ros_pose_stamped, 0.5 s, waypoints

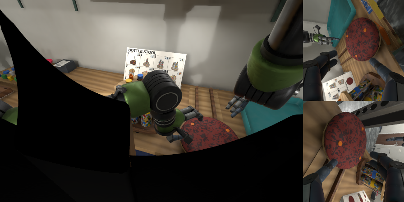R 371 -445 162, -37 67 -64, -32 56 76, 77, tips 0 -48 145, 12 47 147, -12 46 147. L 232 -199 226, 37 -67 -64, -31 56 -77, 78, tips 0 48 145, 12 -47 147, -12 -47 147. Base. Camera -77 -63 604, 77 -2 -64, -2 -100 0
right_pose: {position: {x: 0.3707, y: -0.4448, z: 0.1622}, orientation: {x: 0.229, y: -0.877, z: -0.409, w: 0.104}}
right_gripper: {position: 0.0775}
right_thumb: {thumb_x: 0.0000, thumb_y: -0.0480, thumb_z: 0.1454}
right_index: {index_x: 0.0115, index_y: 0.0468, index_z: 0.1466}
right_middle: {middle_x: -0.0115, middle_y: 0.0465, middle_z: 0.1466}
left_pose: {position: {x: 0.2322, y: -0.1986, z: 0.2255}, orientation: {x: -0.225, y: 0.878, z: -0.409, w: 0.105}}
left_gripper: {position: 0.0779}
left_thumb: {thumb_x: 0.0000, thumb_y: 0.0481, thumb_z: 0.1452}
left_index: {index_x: 0.0115, index_y: -0.0469, index_z: 0.1470}
left_middle: {middle_x: -0.0115, middle_y: -0.0470, middle_z: 0.1466}
base: {forward: 0.0000, left: 0.0000, turn_left: 0.000}

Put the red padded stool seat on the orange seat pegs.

right_pose: {position: {x: 0.3711, y: -0.4425, z: 0.1630}, orientation: {x: 0.228, y: -0.878, z: -0.408, w: 0.104}}
right_gripper: {position: 0.0774}
right_thumb: {thumb_x: 0.0000, thumb_y: -0.0478, thumb_z: 0.1454}
right_index: {index_x: 0.0115, index_y: 0.0472, index_z: 0.1466}
right_middle: {middle_x: -0.0115, middle_y: 0.0465, middle_z: 0.1465}
left_pose: {position: {x: 0.2327, y: -0.1962, z: 0.2259}, orientation: {x: -0.225, y: 0.878, z: -0.410, w: 0.104}}
left_gripper: {position: 0.0783}
left_thumb: {thumb_x: 0.0000, thumb_y: 0.0481, thumb_z: 0.1461}
left_index: {index_x: 0.0115, index_y: -0.0473, index_z: 0.1470}
left_middle: {middle_x: -0.0115, middle_y: -0.0473, middle_z: 0.1466}
base: {forward: -0.0144, left: -0.0395, turn_left: 0.041}
